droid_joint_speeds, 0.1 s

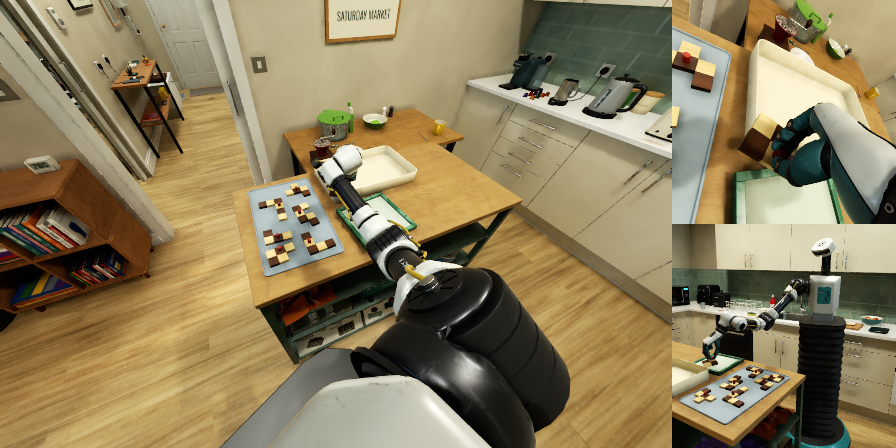R joints 32 34 68 9 -71 34, 541 -572 109, 1 0 -100, 70 -72 1, 4, tips 15 36 124, 24 56 126, 6 55 125, -10 42 57, -22 42 51. Torso joints 445. Base. Head -44 47. Camera 50 -62 668, 49 -47 -73, -70 -72 0

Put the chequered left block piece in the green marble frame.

[-0.18, -0.12, 0.28, -0.60, -0.56, 1.11, 1.00, 0.000, 0.000, 0.000, 0.000, 0.000, 0.000, 0.000, 0.000, 0.000, 0.000, 0.000, 0.000, 0.000, 0.000, 0.000, 0.000, 0.000, 0.000, 0.00, 0.00, 0.00]
